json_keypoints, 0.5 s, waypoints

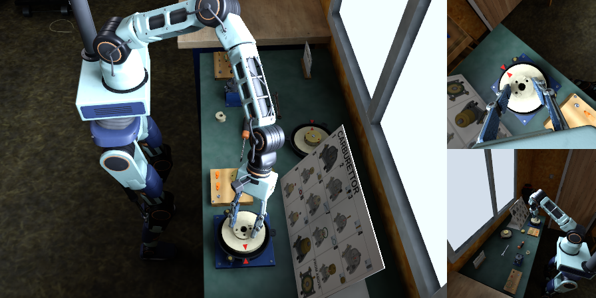R 358 -504 92, -22 -34 -91, -82 57 -2, 57. Camera 252 -1069 1160, 6 62 -78, 99 -10 -1
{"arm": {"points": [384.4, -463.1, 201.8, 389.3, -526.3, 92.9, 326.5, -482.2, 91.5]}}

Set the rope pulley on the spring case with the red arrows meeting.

{"arm": {"points": [384.1, -462.8, 179.7, 385.2, -523.4, 70.7, 329.8, -484.4, 69.6]}}
